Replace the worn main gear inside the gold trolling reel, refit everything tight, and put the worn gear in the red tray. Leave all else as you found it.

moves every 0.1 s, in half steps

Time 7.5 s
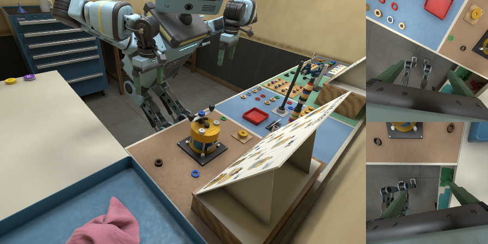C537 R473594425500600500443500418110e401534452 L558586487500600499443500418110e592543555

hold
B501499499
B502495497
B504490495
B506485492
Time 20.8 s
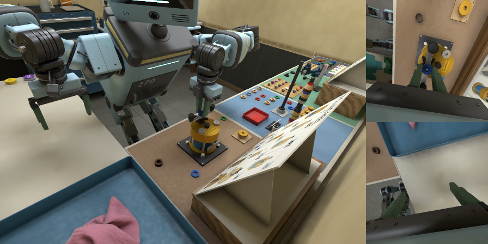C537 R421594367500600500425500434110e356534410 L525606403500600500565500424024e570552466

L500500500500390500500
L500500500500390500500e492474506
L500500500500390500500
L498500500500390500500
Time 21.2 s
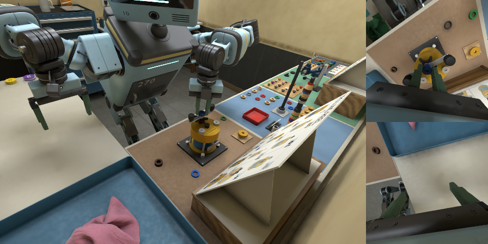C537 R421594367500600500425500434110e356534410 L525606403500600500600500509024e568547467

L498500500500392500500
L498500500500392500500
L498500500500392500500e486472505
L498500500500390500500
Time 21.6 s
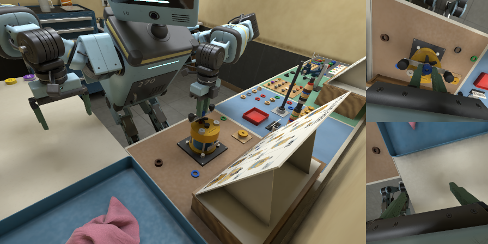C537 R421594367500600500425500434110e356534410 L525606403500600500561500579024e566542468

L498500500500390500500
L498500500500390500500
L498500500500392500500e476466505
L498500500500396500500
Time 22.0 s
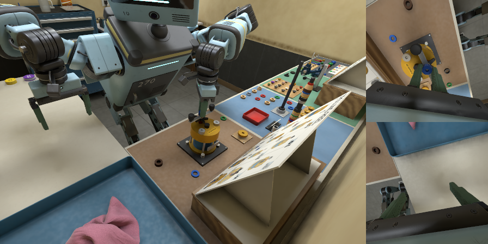C537 R421594367500600500425500434110e356534410 L525606403500600500481500598024e562535469

L498500500500434500500
L498500500500476500500
hold
hold
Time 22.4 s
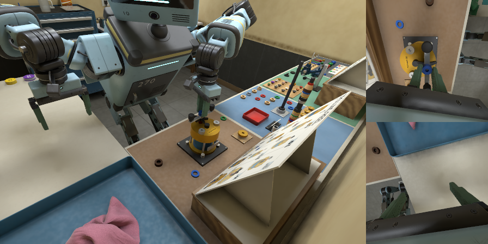C537 R421594367500600500425500434110e356534410 L525606403500600500453500588024e560533469

L498500500500502500510
L498500500500512500500
L498500500500550500500e522530495
L500500500500590500500
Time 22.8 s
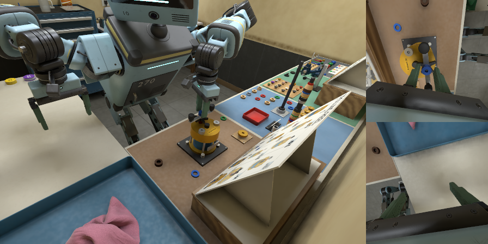C537 R421595367500600500425500434110e356534410 L525606403500600500468500595034e562535469

L502500498500606500500
L502498500500608500500
L500500500500608500500
L500502500500608500500
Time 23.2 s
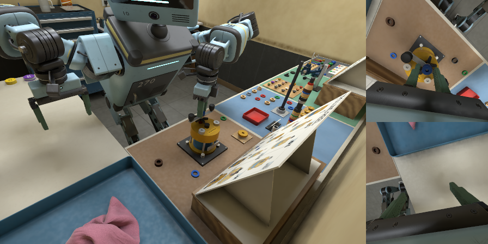C537 R421594367500600500425500434110e356535410 L525606403500600500548500588034e566543467

L500500500500608500500
L500500500500610500500
L500500500500610500500
L500500500500608500500e508518498
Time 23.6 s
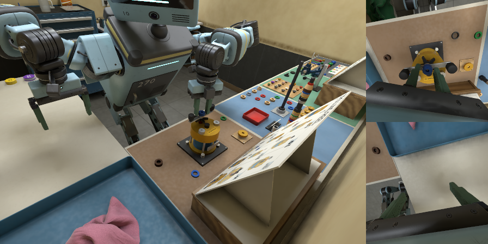C537 R421594367500600500425500434110e356535410 L525606403500600500597500523034e569549466

L500500500500608500500
L500500500500610500500
L500500500500606500500
L500502500500604500500e502508498
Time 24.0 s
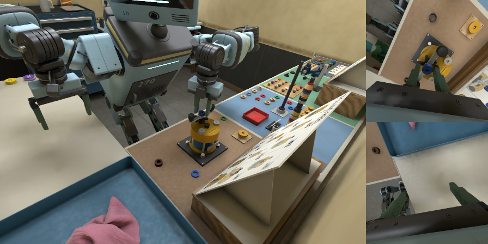C537 R421594367500600500425500434110e356534410 L525606403500600499583499444034e570554465

L500502500500606500500
L500500500500610500500e502508498
L500500500500610500500
L500498500500608500500
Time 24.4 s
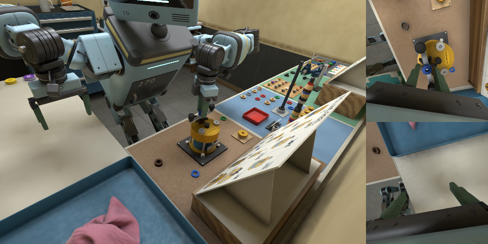C537 R421594367500600500425500434110e356534410 L525606403500600499516499401034e571555465

L500502500502608500500
L500500500500610500500
L500500500500608500500e502512498
L500500500500608500500
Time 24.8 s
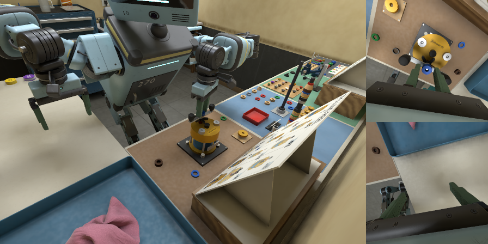C537 R421595367500600500425500434110e356534410 L525606403500600499438500421034e572559464

L500500500500610500500
L500500500500610500500
L500500500500610500500e500508498
L500500500500604500480
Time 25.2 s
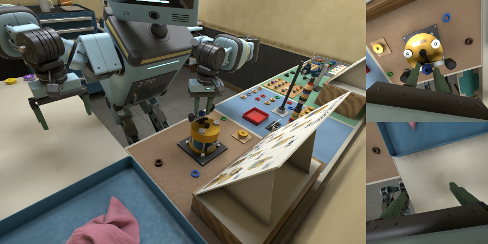C537 R421594367500600500425500434110e356534410 L525606403500600500400500494034e572562463

L500500500500568500500
L500502500500528500500
hold
L500500500500492500500
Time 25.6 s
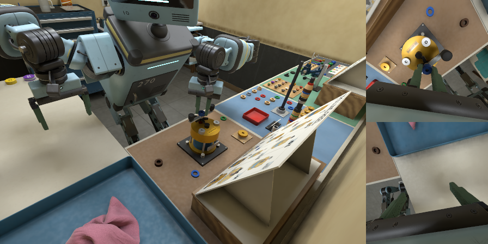C537 R421594367500600500425500434110e356534410 L525606403500600500403500525023e572563463

L500500500500454500500
L500500500500414500500
L500500500500394500500
L500500500500390500500e498480504
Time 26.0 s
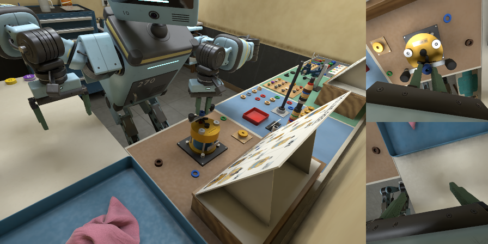C537 R421594367500600500425500434110e356534410 L525606403500600499404500471023e572562463

L500500500500390500500
L500500500502390500500
L500500500502392500500
L500500500500390500500
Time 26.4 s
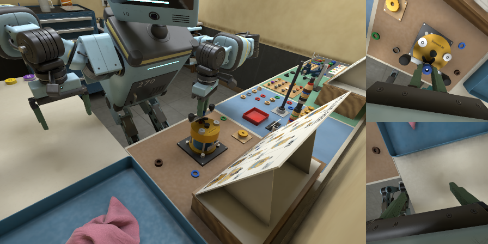C537 R421594367500600500425500434110e356535410 L525606403500600500457500410023e571559464

L500500500500390500500
L500500500500390500500e496478504
L500500500500390500500
L500500500502390500500
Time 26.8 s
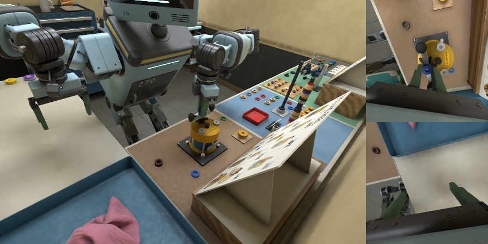C537 R421594367500600500425500434110e356534410 L525606403500600499539499408023e571554465

L500500500502390500500
L500500500500392500500e492478502
L500500500500390500500
L500500500500390500500
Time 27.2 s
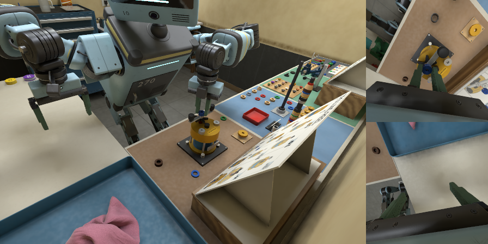C537 R421594367500600500425500434110e356534410 L525606403500600499591500458023e570550466

L500500500500392500500
L498500500500390500500e488470505
L498500500500390500500
L498500500500392500500
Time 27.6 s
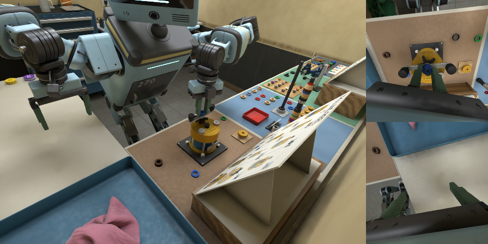C537 R421594367500600500425500434110e356534410 L525606403500600499587500549023e567544467

L498500500500392500500
L498500500500390500500
L498500500500390500500
L498500500500390500500e480468505
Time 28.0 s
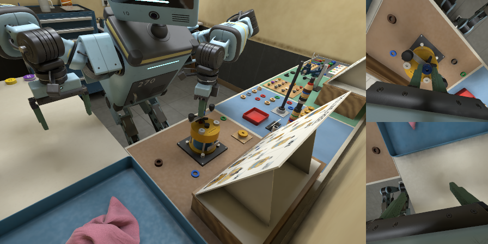C537 R421594367500600500425500434110e356534410 L525606403500600500523500597023e565539468

L498500500500390500500
L498500500500396500500
L498500500500432500500
L498500500500476500500
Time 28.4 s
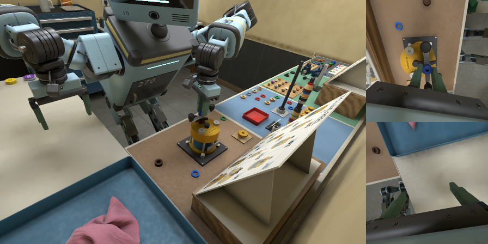C537 R421594367500600500425500434110e356534410 L525606403501600500457500590023e561534469

hold
hold
L498500500500502500511
L498500500500510500500
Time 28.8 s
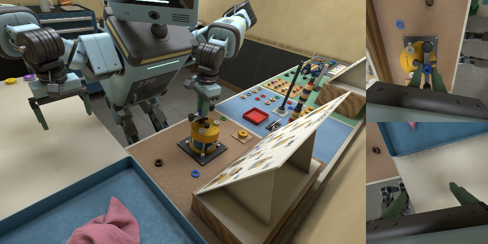C537 R421594367500600500425500434110e356534410 L525606403501600500453500588023e561533469

L498500500500548502500e518524497
L500500500500584500500e530542494
L502500500500600500500
L502500500500602500500
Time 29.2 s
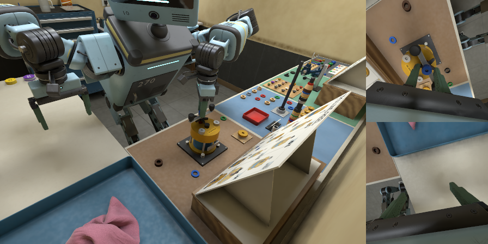C537 R421594367500600500425500434110e356534410 L525606403500600500505500600034e565540468

L500500500500602500500
L500500500500602500500
L500500498500602500500
L500500500500602500500e508518498
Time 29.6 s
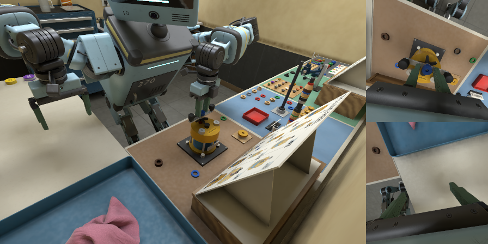C537 R421594367500600500425500434110e356534410 L525606403500600500573500568034e568546466

L500500500500602500500
L500500500500600500500
L502502500500600500500
L500502500500602500500
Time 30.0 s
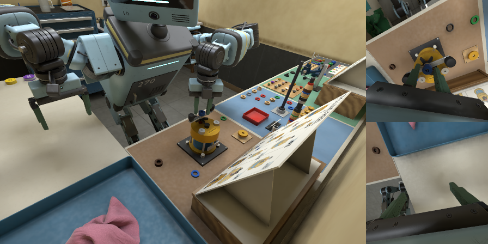C537 R421594367500600500425500434110e356535410 L525606403500600500600500507034e570551466

L500500500500602500500e504512498
L500500500500602500500e502504500
L500500500500602500500
L500500500500602500500e504514498
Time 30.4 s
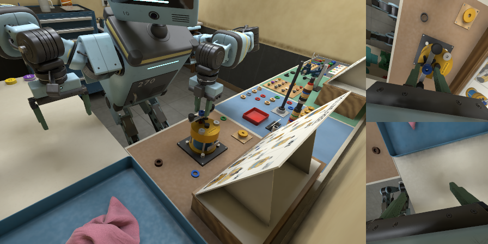C537 R421594367500600500425500434110e356534410 L525606403501600500569499427034e570554465

L500502500500602500500
L500500500500596500480
L500500500502560500500
L500500500500524500500
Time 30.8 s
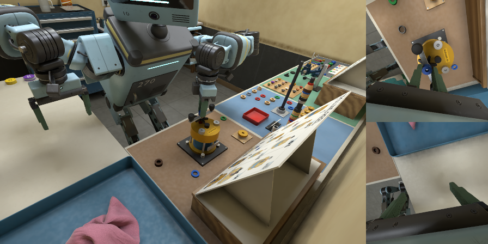C537 R421594367500600500425500434110e356535410 L525606403500600500511500401024e571557464

L500500500500504500500
L500500500500490500500
L500500500500452500500e500486506
L500500500500416500500
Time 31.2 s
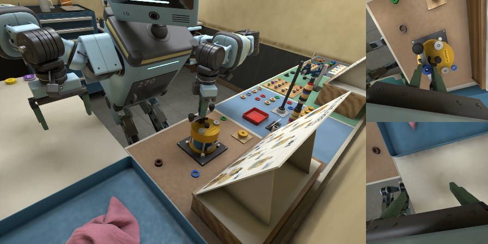C537 R421594367500600500425500434110e356535410 L525606403500600500525500403024e571556465

L500500500500402500500
L500500500500398500500
L498500500500398500500
L498500500500398500500e494476506
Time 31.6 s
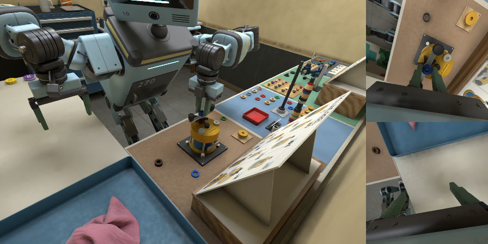C537 R421594367500600500425500434110e356535410 L525606403500600500585500447024e570552465

L498500500500396500500
L500500500500396500500
L500500500500398500500
L498500500500398500500
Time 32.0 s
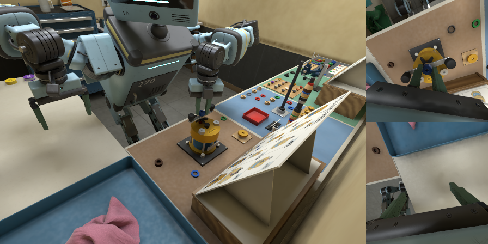C537 R421594367500600500425500434110e356534410 L525606403500600500597500523024e569548466

L498500500500398500500e490472507
L498500500500398500500
L498500500500398500500
L498500500500398500500
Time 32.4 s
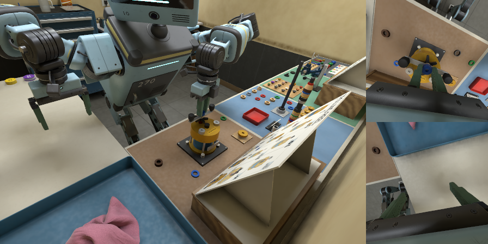C537 R421594367500600500425500434110e356534410 L525606403500600500553500585024e566542468

L498498500500396500500
L498496500500396500500
L500494500500396500500
L500496500500406500500e480468507
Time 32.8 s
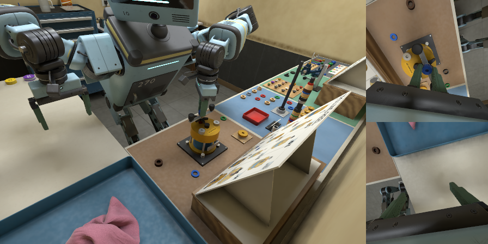C537 R421594367500600500425500434110e356534410 L525605403500600500477500597024e563537469

L500496500500442500500
L498498500500480500500
hold
hold
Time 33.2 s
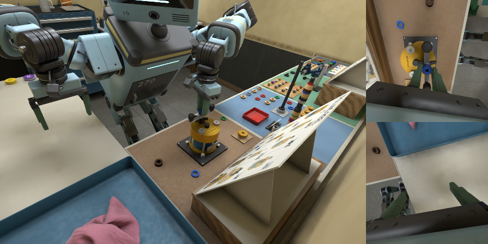C537 R421594367500600500425500434110e356534410 L525605403500600500452500588024e561533469

L500482502500504500500
L503464510500506500500
L518464539500514500500e540504534
L531478570500524500500e574528552
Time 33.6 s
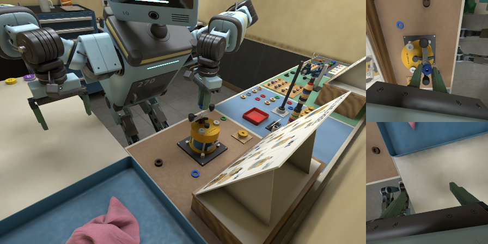C537 R420595367500600500425500434110e356534410 L526599407500600500458501591024e564533473

L540498586500532500500e579532564
L542516590502540500500e577542566
L540532590502544500500e573550568
L540548586502546500500e559544567
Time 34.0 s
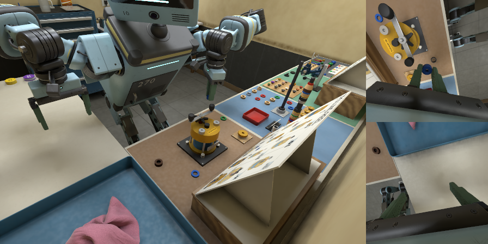C537 R421594367500600500425500434110e356534410 L535602426500600499486501599024e582542488

L536560578502548500500e549540565
L532570572500550500500
L527580561500546500500
L522586549500542500500
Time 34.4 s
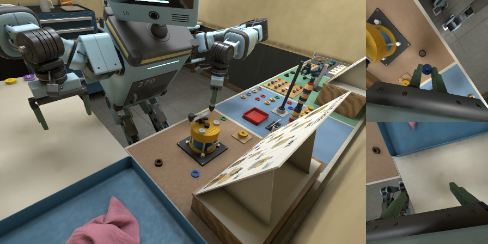C537 R421594367500600500425500434110e356534410 L542617442500600499523501597024e592553501

L516594535502538500500
L511596523500532500500e512548505
L505582512500522498500
L502562504500512498500
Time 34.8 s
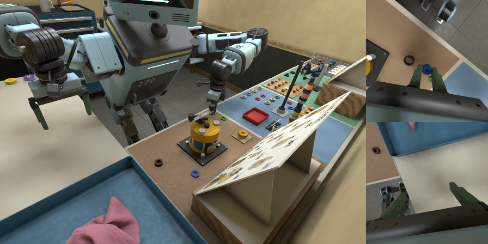C537 R421594367500600500425500434110e356534410 L545637448500600500545500589024e595563503

L500544500
L500528498
L500514500
hold
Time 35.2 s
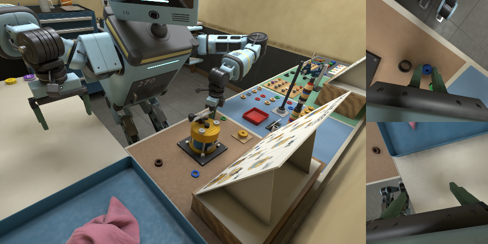C537 R421594367500600500425500434110e356534410 L545644448501600500547500588024e595567502

hold
L500500500
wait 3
L500500500500500500512
hold
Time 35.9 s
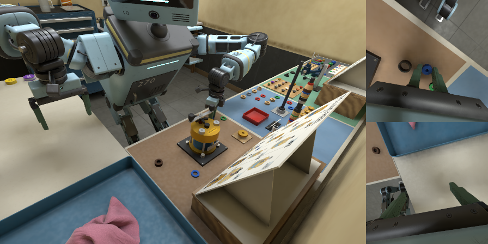C537 R421594367500600500425500434110e356534410 L545644448501600500547500588033e595567502

hold
hold
hold
L500488500
L500472500
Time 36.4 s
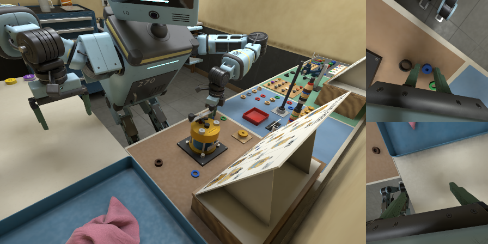C537 R421594367500600500425500434110e356534410 L545642448500600500547500588036e595567502

L500452498500510500500
L498436496500524500500
L495420488500542502500
L489412479500556502497e488454495
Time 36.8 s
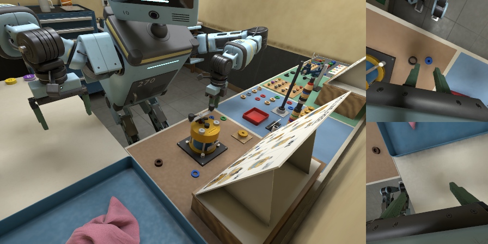C537 R421594367500600500425500434110e356534410 L544626446500600500567500575034e595560504

L484410467500568500500e481452477
L480414455500576498500
L477422445500582500500
L471428436500586500500
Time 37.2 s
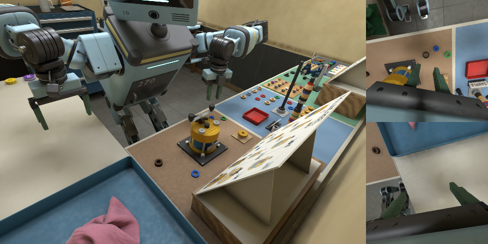C537 R421594367500600500425500434110e356534410 L540610437500600499595500532033e590552496

L468440428502588500500
L466452422502586500500e460486428
L464464416500584500500
L462476414498578500500
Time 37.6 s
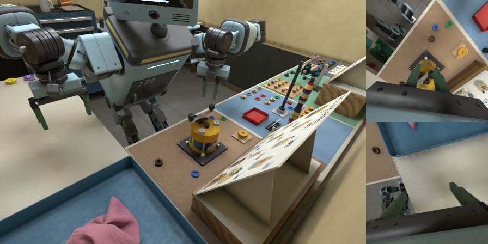C537 R421594367500600500425500434110e356534410 L531598418500600500592500461033e581549480

L462502416498570500500
L466526422498560500500
L477540445500544500500
L489546473500526500500
